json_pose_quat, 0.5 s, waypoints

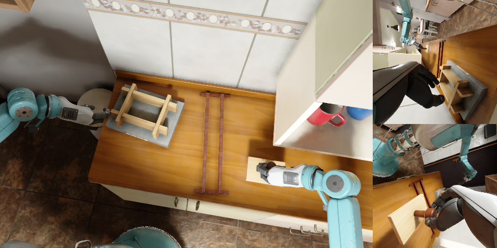R 442 -410 164, 49 10 -87, -22 98 0, 25, tips 16 26 124, 21 66 125, 4 66 125. L 534 154 181, 59 -20 -78, 26 96 -5, 30, tips 14 -24 124, 21 -69 126, 4 -69 125. Base. Camera 202 -178 1044, 36 5 -93, 16 -99 1
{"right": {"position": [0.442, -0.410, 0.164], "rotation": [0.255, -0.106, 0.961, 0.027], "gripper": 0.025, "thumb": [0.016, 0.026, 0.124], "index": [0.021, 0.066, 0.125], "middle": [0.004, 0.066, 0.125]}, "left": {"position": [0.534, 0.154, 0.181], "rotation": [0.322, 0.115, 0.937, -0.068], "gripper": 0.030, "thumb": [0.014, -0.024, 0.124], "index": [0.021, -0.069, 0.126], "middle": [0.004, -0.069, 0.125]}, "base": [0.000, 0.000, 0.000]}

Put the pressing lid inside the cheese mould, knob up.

{"right": {"position": [0.485, -0.295, 0.189], "rotation": [0.259, -0.075, 0.963, 0.022], "gripper": 0.010, "thumb": [0.016, 0.037, 0.122], "index": [0.021, 0.061, 0.123], "middle": [0.004, 0.061, 0.123]}, "left": {"position": [0.531, 0.156, 0.182], "rotation": [0.320, 0.116, 0.938, -0.069], "thumb": [0.015, -0.024, 0.124], "middle": [0.004, -0.070, 0.125]}}
